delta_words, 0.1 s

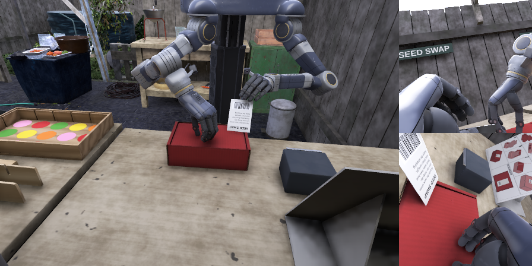R 19 353 621, 1 100 1, 87 0 -49, 22, tips 15 28 125, 21 66 126, 5 65 126, -13 65 121, -27 68 109. L 154 274 740, -64 46 -61, 2 81 59, 16, tips 15 -29 125, 21 -60 125, 4 -60 125, -12 -61 122, -27 -63 109. Base. Camera 445, 1 49 87, 100 -2 0

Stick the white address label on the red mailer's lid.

R left 5 up 20 tipaway 0 open 1t500500499i501500500m500502501l500501500 L right 0 close 5t501499500i500505500m500505500r500506499l500505500 B500500500
